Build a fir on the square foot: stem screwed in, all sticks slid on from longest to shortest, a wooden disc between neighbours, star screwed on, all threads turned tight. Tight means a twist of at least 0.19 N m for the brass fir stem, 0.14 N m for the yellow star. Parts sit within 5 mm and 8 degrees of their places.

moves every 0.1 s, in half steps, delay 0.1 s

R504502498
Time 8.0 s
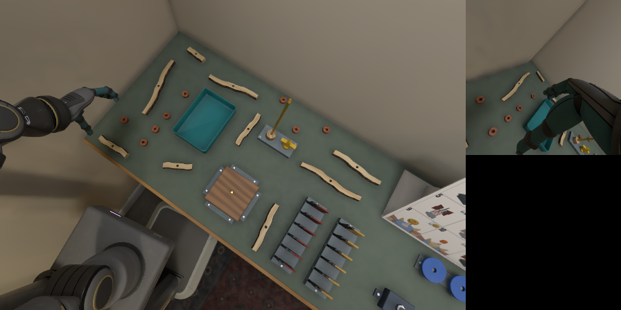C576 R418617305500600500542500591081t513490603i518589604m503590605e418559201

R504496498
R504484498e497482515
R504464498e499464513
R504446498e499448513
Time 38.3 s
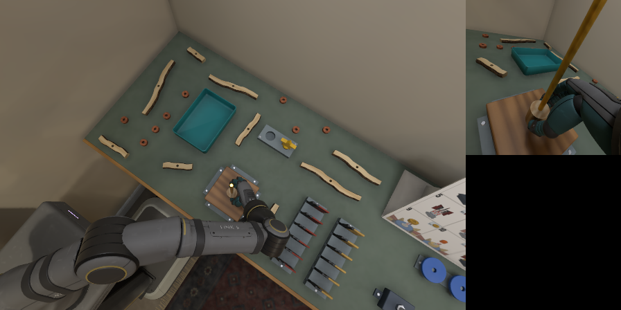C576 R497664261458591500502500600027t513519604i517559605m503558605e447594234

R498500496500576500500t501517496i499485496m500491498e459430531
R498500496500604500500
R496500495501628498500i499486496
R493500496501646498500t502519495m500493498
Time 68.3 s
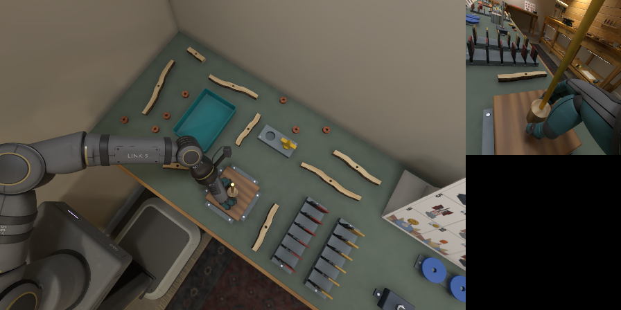C576 R497666262541591510523500403040t513513604i518565606m504565605e399596269

R503500488497356501500
R504500491498360499500
R504496498501364498500e652354334
R507488507502368497500t500501500i500499500
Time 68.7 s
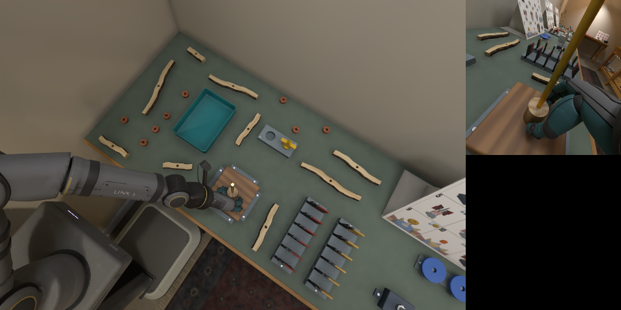C576 R497668260522592533582501443040t513513604i517565606m504565605e404574260

R507482512505380496500t500505500i500494500m500496500
R508480510507398497500
R507482504507426497500t500505500i500494500m500496500
Rt500504500i500499500m500496500
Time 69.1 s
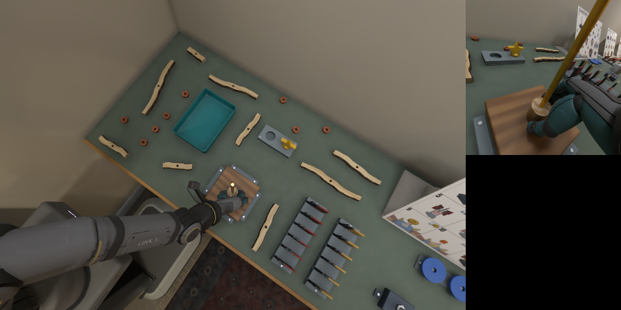C576 R497666261500591540600500501032t513517604i517561606m504562605e425561235

R503492499503478499500t500504500m500496500
Rt500499500m500496500
Rt500506499i500493499m500499500
Rt501517495i500486496m500496498
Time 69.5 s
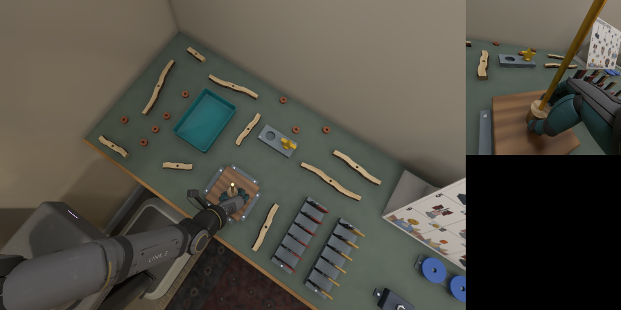C576 R497665261495591541599499515030t513518605i518561606m503559605e430560226

R500500500t503528491i499480494m500492497
Rt502525491i499482494
R500500500500514500500t502527491i499481494
R498500499500534500500t502519494i500486496m501495498
R497502501500562500500
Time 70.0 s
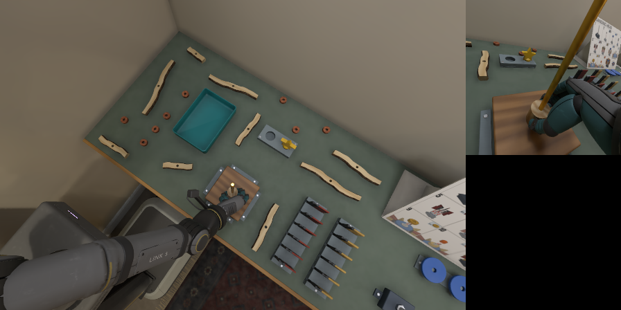C576 R497665261495591542599499514026t513520604i517559605m503558605e430560226

R496504500499588502500
R494506498499610502500t502521493i499485495
R493504500500622500500t502524492i499484495m500494498
R495502504501630498500t501528490i498482494m500493498e324650689
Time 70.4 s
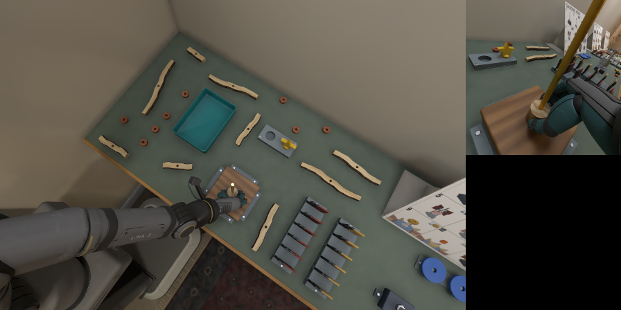C576 R497666261510591540597500475026t514520604i519558605m504558604e420561241

R496498509500640496500t500529490i498482494e341696659
R500496514502644494500i498482494
R500496514500642493500t500530489
R500500512497632493500
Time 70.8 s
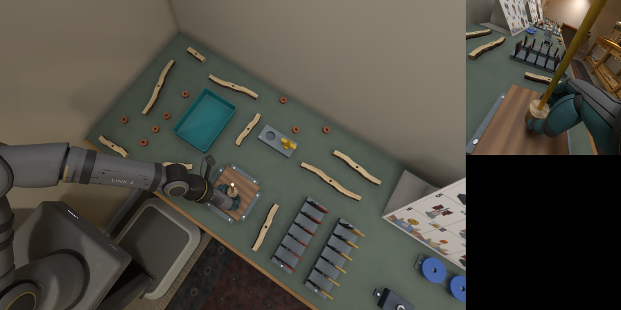C576 R497666261533591524557502418026t513518604i519557605m503556604e397584266

R498502506495612497500t509528490m500492497
R499502502495586497500t513527491m500489496
R501502498497556498500t516525491i497480492m500488495
hold
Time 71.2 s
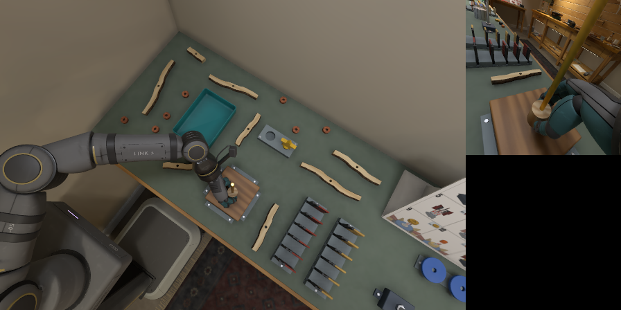C576 R497665262542591500498501400024t505522603i520558606m503560605e403601269

Rt517525491
Rt518526491
Rt519526490
R502502497497504501500
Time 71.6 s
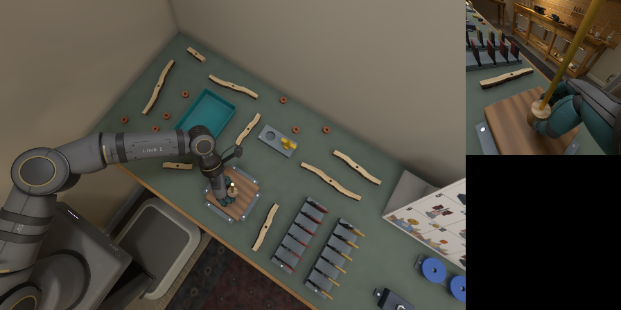C576 R497665262543590495487501401024t506522603i519558606m503559604e406603268

Rt520526490m500489496
hold
R503502495
Rt511518495i498486496m500493498
Rt503504499i499497499m500498499
Rt500499500i500501500m500501500
Rt501499500i500502500m500502500
Rt501499500i500502500m500502500
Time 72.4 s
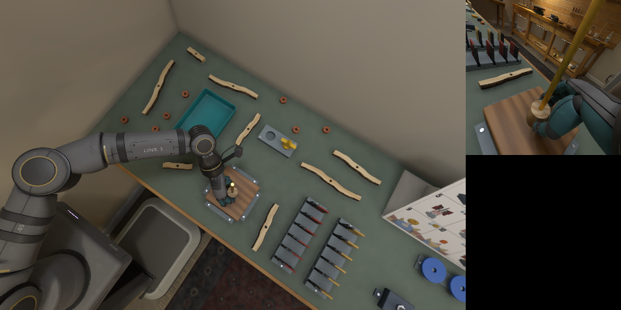C576 R497665262542590494486500401027t505520603i519560606m503560605e406603268

R502502497t501498500i500503500m500503500
Rt503493501i500506500m500506500
Rt506492502i499505500
Rt508493502m501502501
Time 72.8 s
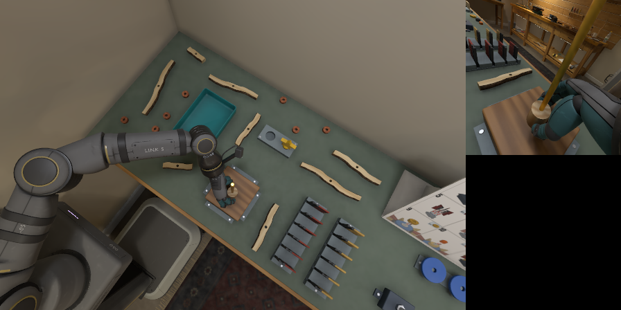C576 R497666261542590493485500401036t506516603i519564606m503564605e407604268

Rt505498501
R497496501t502498500i499503499m501503500
R490482501t501493500i500509500m500509500
R476468504t500487500i500514500m500514500
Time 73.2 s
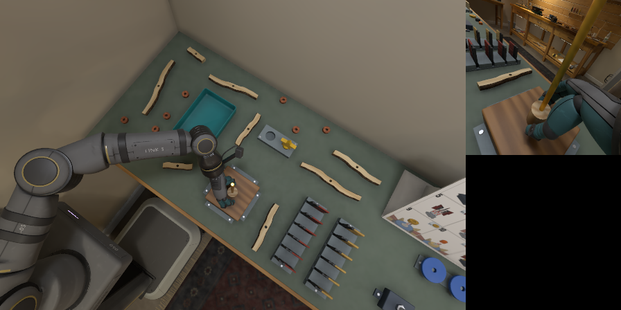C576 R497666261542590493485499401044t512511604i518567605m504567605e407604268

R455456507t500483500i500517500m500517500
R442454508t500484499i500513500m500516500
R442460508
R456470505i500504499
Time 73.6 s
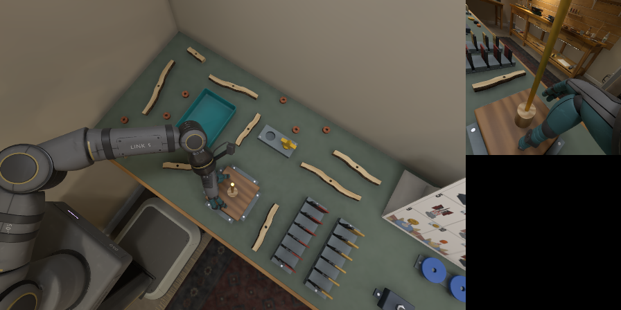C576 R491659263543590493485500401081t512493604i518586605m504586606e401600269

R475482503
Rm500501500
hold
hold
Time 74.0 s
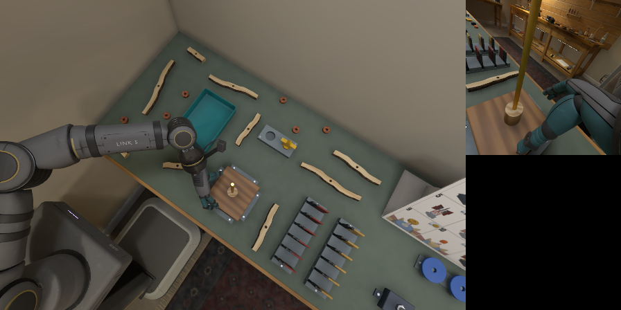C576 R486656263542590493485500401081t512490603i518588605m504589606e395597270

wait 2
Ri498501500m500491500
Ri497501500m500472494
Ri496500499m501451473
Ri496501499m502457460
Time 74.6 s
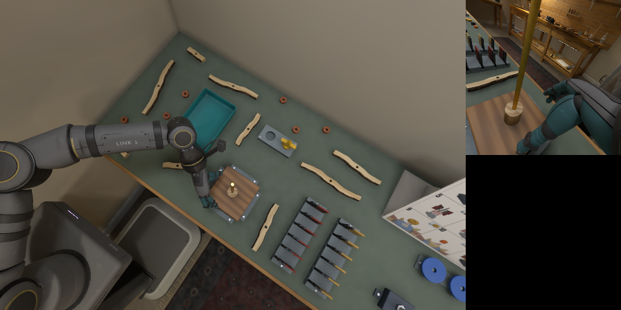C576 R486656263542590493485499401078t512490603i516589604m503571603e395597270

Rm502475464
hold
Rm500499493
hold
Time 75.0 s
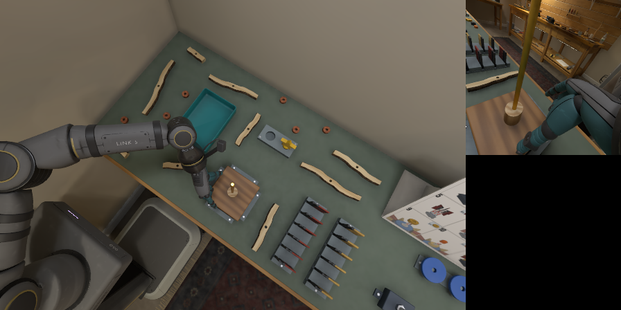C576 R486656263542590493485499401061t512490603i513590603m505536564e395597270

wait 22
R498500506500492500500t500509501i500489502
R493500515500484500500t500515501i500483502
R488502526500472500500t500515501i500483502
R483502534500462500500t500512500i500487500
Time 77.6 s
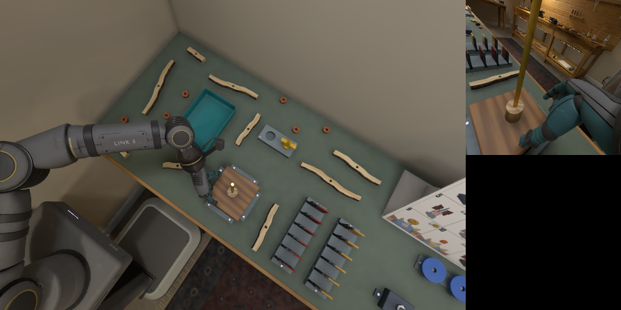C576 R486657264543590495490500401045t513500605i513577605m505537563e394596270

R481504540500454500500t500512500i500490500
R480502546500450500500t500509500m500500499
R479504548500448500500t500502500i500499500
R476504551500446500500t501500500i500498500
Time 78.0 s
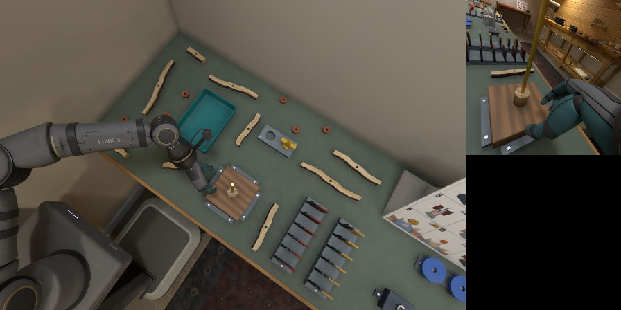C576 R483657271543590505513500401026t513512605i513566605m505537563e387594270

R471506555500446500500t501511499i501486498m500500498e444488490
R467506562500446500500t500501500i500499500m500500501
R461506568500446500500t500506499i500495499m500500501
R456506576500446500500t499497500i499506500m500500501
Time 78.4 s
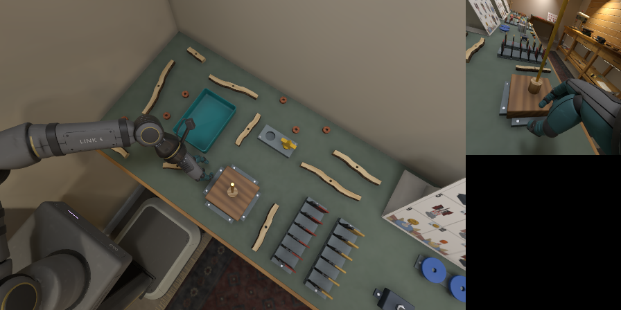C576 R478658280539590517541499409019t513517604i513560605m505536562e379592268

R449508583500446500500i500504500
R440508592500446500500
R433510600500446500500
R428510608500446500500
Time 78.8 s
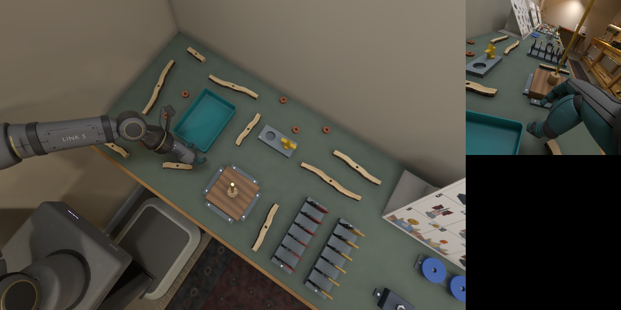C576 R470659294533590527565499424023t513515604i513564605m505537562e372590266

R422512614500446500500
R419512619500446500500
R416512620499446502500
R415512621501446503500
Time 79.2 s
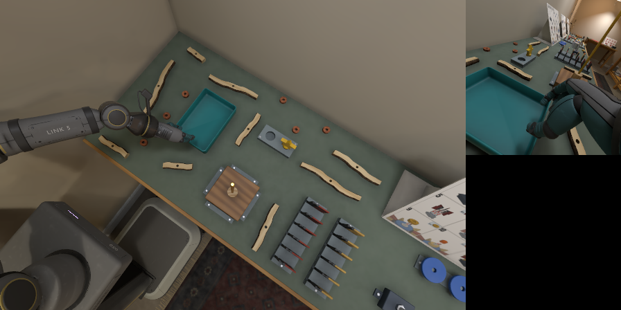C576 R458661312524591535584499446023t513515604i513565605m505537562e366589264

R415512621501446503500
R417510622502444501500
R417510622500444500500
R418510621502446501500
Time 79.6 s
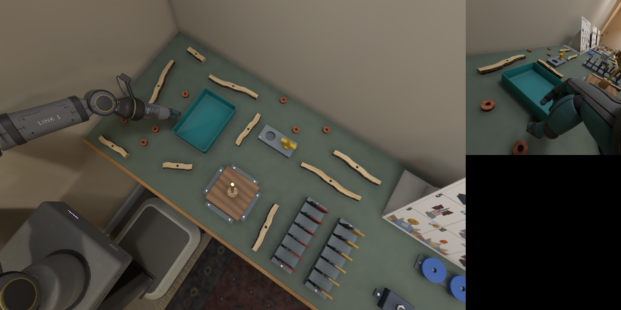C576 R444663331512591540596499472024t513515604i513565605m505537562e365590264

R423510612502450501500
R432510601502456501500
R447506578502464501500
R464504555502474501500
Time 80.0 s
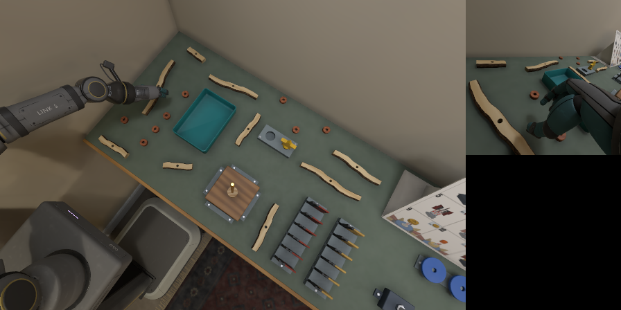C576 R432665348502591542600499498024t513515604i513565605m505537562e367592265

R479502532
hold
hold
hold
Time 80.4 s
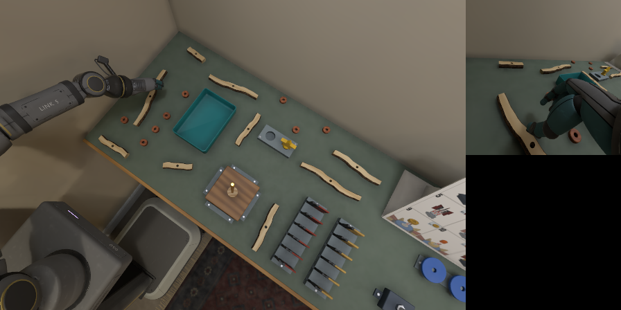C576 R428665354498591542600499507024t513515604i513565605m505537562e369593266

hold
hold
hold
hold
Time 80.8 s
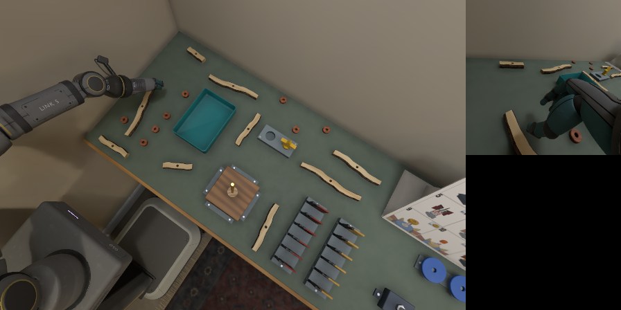C576 R428665354498591542600500507024t513515604i513565605m505537562e369593266

R492498483
R481498466
R470496447500502500500
R464496438
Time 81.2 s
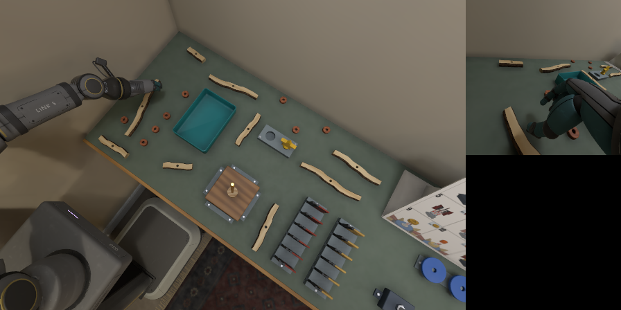C576 R426665351497591542600500507024t513515604i513565605m505537562e367592265

R466496442500504500500
R473496454
R485498471
hold
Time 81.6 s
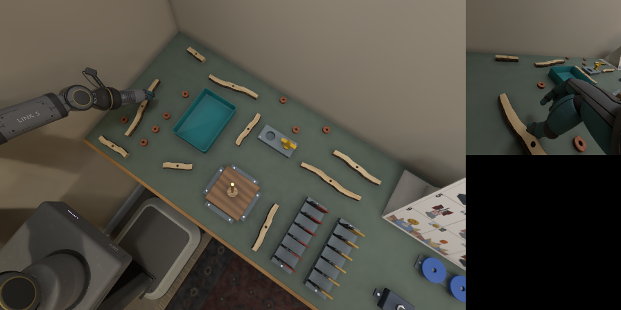C576 R421665343498591543600499505024t513515604i513565605m505537562e360587261

R500500493
hold
hold
hold
B501500500
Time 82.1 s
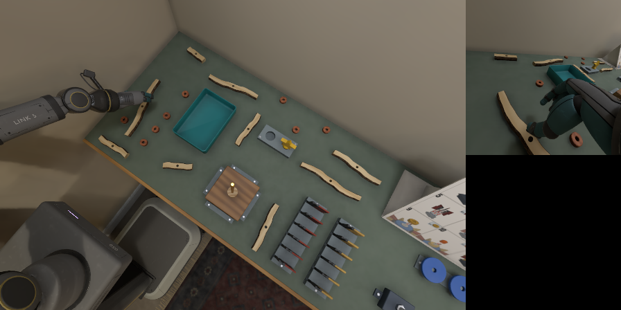C576 R420665342498591542600499505024t513515604i513565605m505537562e358587260

B509498500
B523495500
B538491500
B549489500
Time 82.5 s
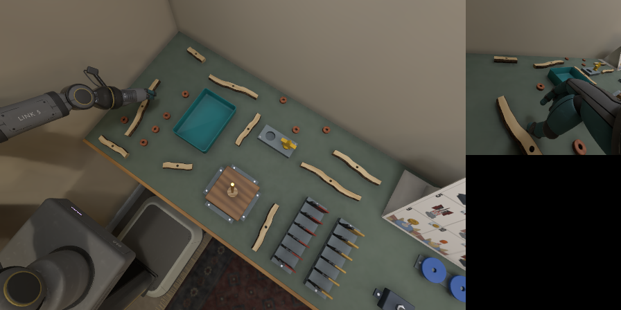C576 R425664346499591542600499505024t513515604i513565605m505537562e362586262

B553488501
B550489501
B541491500
B527494500
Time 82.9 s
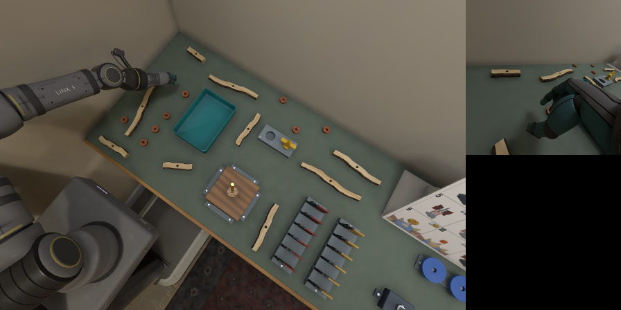C576 R441665361498591542600500505024t513515604i513565605m505537562e377586277

hold
hold
hold
hold
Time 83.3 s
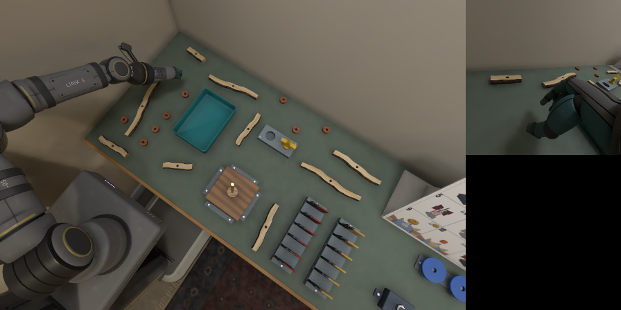C576 R444665364498591542600499505024t513515604i513565605m505537562e382586281

hold
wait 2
R501498498500494500500
R499496497500484500500
R497494493500474500500
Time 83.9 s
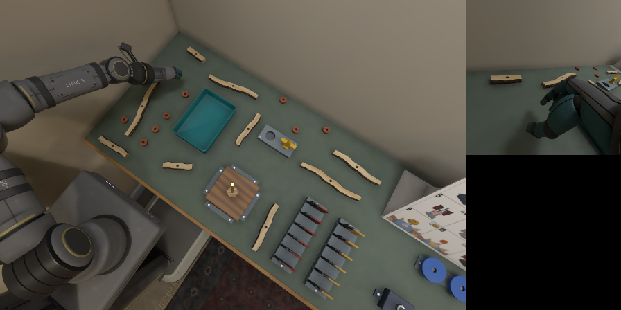C576 R444665364498591542600499506024t513515604i513565605m505537562e382586281

R494492491500464500500
R492490490500456500500
R489490491500450500500
R489488491500448500500
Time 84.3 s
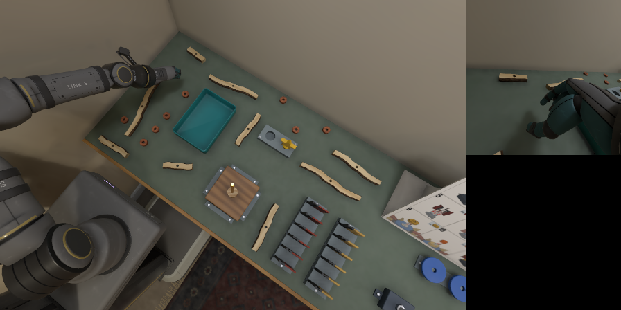C576 R443664363491591541598499522024t513515604i513565605m505537562e386579280

R489488491500448500500
R489486491501448503500
R488486492501446503500
R488484492501446503500
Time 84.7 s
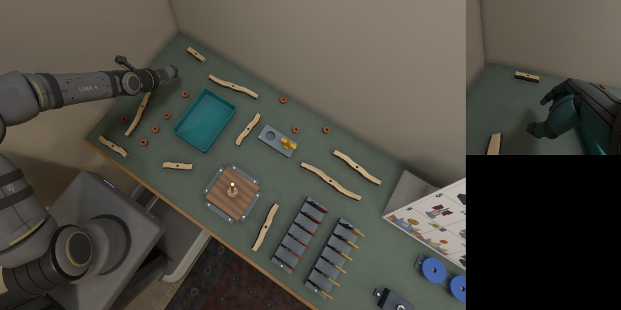C576 R440663361481591537588499547024t513515604i513565605m505537562e400569279

R488484492502446501500
R488484492502446501500
R488484492502446501500
R488486492500446500500
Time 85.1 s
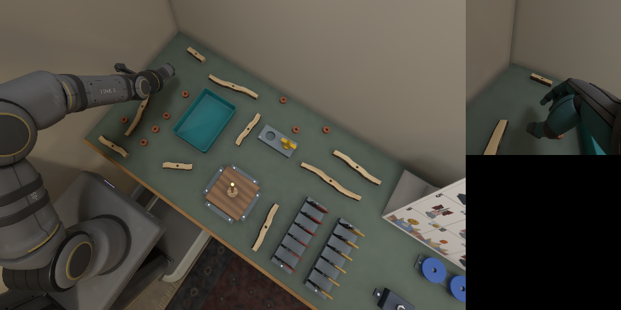C576 R438661360471591530571500570024t513515604i513565605m505537562e418562275

R488486492499446502500
R489488491499448502500
R491486492501448503500
R491486492502448501500
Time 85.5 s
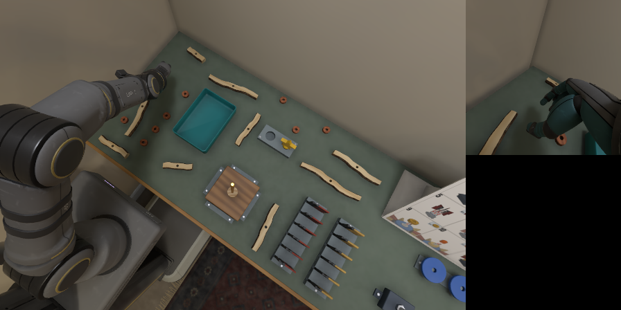C576 R435660358464591519548501588024t513515604i513565605m505537562e438563269

R492484495502448501500
R493482496502448501500
R493482496501448503500
R493484493501448503500
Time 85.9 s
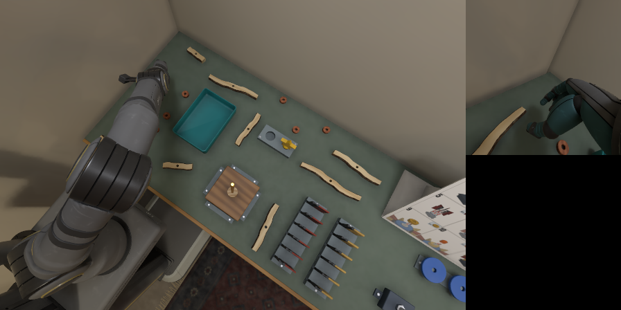C576 R433659357460591509522500597024t513515604i513565605m505537562e458574261

R491486492501448503500
R488490490501448503500
R485492490501448503500
R485496490501446503500e511576512
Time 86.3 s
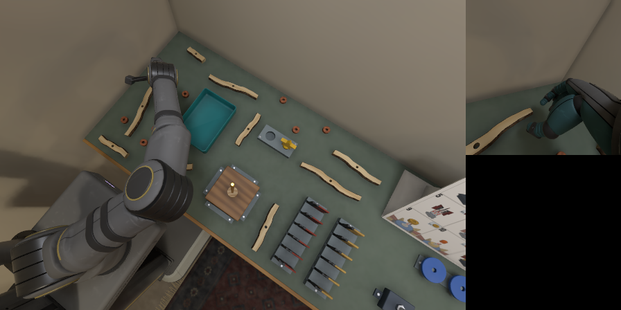C576 R431656355459591498495500600024t513515604i513565605m505537562e468589257

R482500491499446502500e501570520
R480504490500446500500e494558525
R479508489500448500500
R477510488500448500500
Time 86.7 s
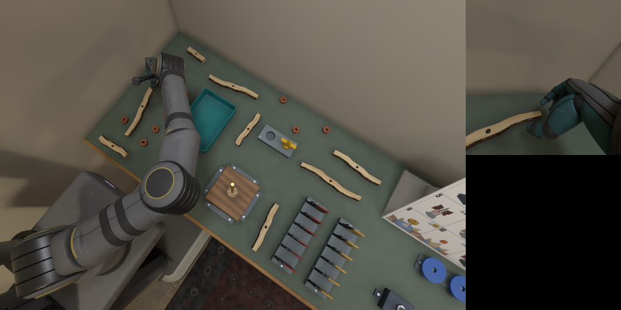C576 R429656353461591486467500594024t513515604i513565605m505537562e469600260

R475514487500448500500
R474516485500448500500
R474518485499448502500
R475520484499446502500
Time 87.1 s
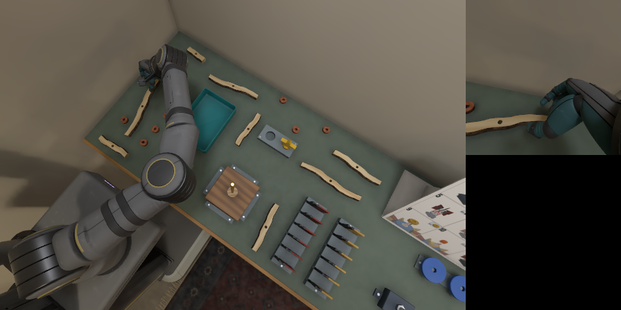C576 R425658351466591476442500582024t513515604i513565605m505537562e466605266

R475520484500446500500
R473520483500448500500
R474520485500448500500
R475520487498452499500
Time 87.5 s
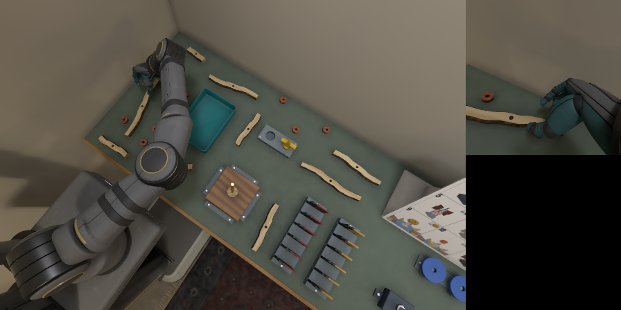C576 R421661349474591467422500562024t513515604i513565605m505537562e460609272

R477518488498458499500
R483512489500468500500
R488508492500476500500
R494504494
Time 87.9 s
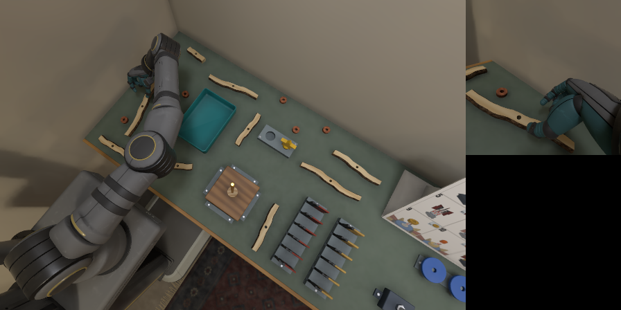C576 R418664347482591462409500542024t513515604i513565605m505537562e453611279

hold
hold
hold
hold
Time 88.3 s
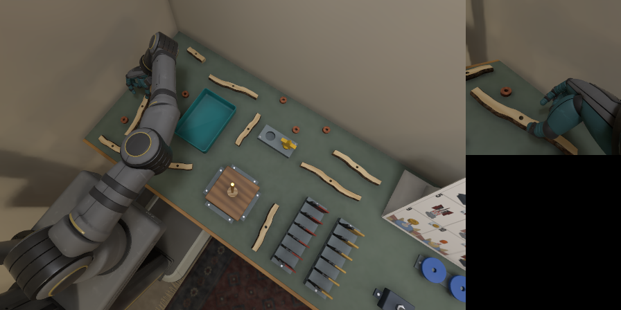C576 R417665346485591461407500536024t513515604i513565605m505537562e451611280

R497516491
R493536481e517520485
R488554474e521528482
R488560474500502500500e520530480
R491554480
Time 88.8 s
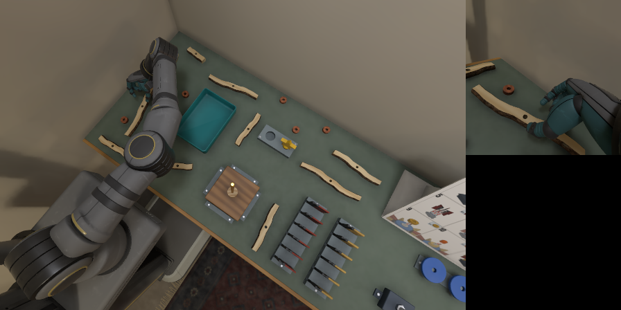C576 R416669344485591460407500536024t513515604i513565605m505537562e453613279

R495544485
R498528492
hold
hold
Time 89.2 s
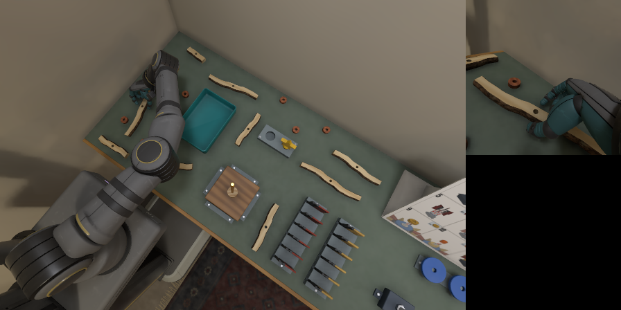C576 R415677341485591461407500537024t513515604i513565605m505537562e454617277

Rt500503500i500498500
Rt500505500i500496500
hold
Rt500505500i500496500
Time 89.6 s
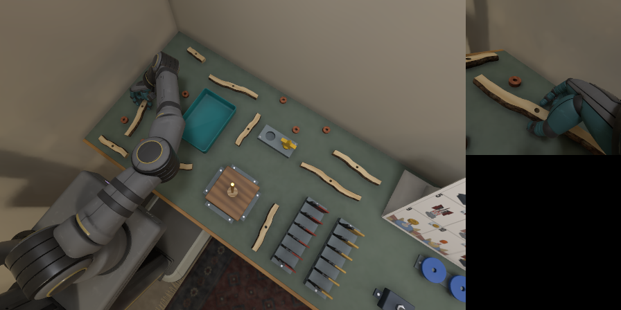C576 R415677341485591461407500537020t513517604i513562605m505536562e454617277

Rt500504500i500496500
Rt500504500i500496500
Rt500504500i500496500
Rt500504500i500496500
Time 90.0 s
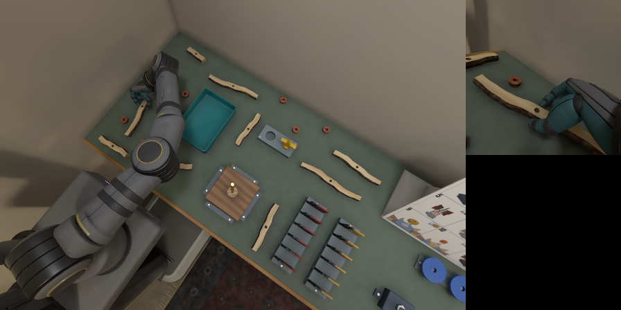C576 R415677341485591461407500537014t513521604i513558605m505536562e454617277

Rt500504500i500496500
Rt500504500i500496500
Rt500502499i500498499
Rt500508498i501492498m500500498
Rt501514495i502487495m500500497
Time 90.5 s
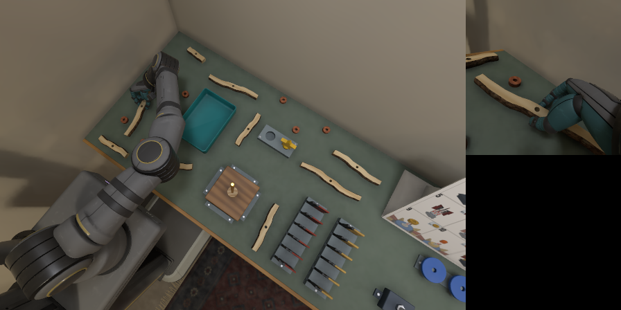C576 R415677341485591461407500537010t513524605i513555605m505536562e454617277

Rt500511497i501490497
Rt500506499i500495499m500500497
Rt500505499m500500497
Ri501495499
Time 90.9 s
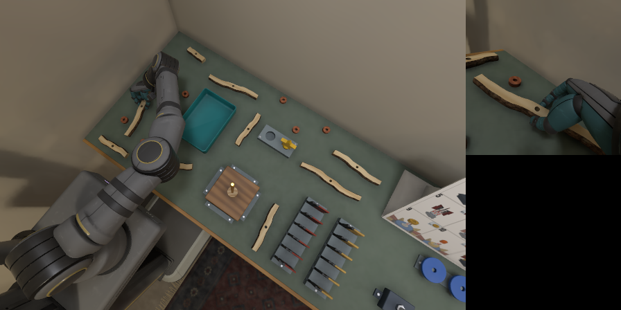C576 R415677341485591461407500537008t513525604i513555605m505537559e454617277

R501500498m500500497
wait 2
Rm500501498
hold
R502488501
R504470505t501507498i501492498m500500499
R510440514
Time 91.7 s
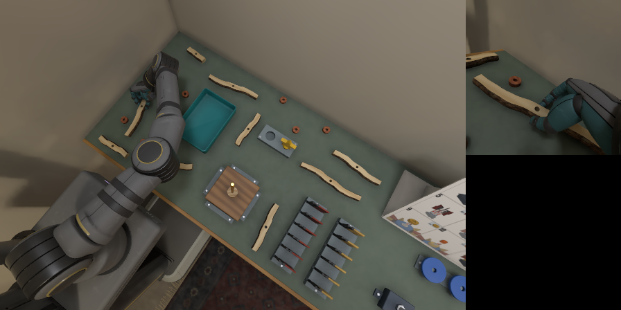C576 R415677341485591461407500537009t513525604i513555605m505538554e454617277

R518410524500504500500
R523386524500512500500
R520366513500524500500e532440473
R515354495500536500500
